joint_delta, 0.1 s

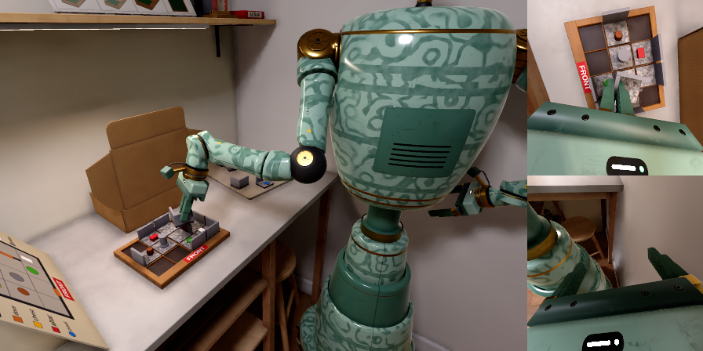R joints -61 31 -4 116 121 -28 51, 112 -198 878, 55 65 -53, 83 -48 27, 110. L joints -42 -5 83 109 57 -100 86, -176 587 929, -24 28 -93, 76 65 0, 6. Torso joints 463. Base. Camera -834 234 1411, 88 16 -45, 17 -98 -1

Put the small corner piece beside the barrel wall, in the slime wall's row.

L484514543422506514519495 B500500500
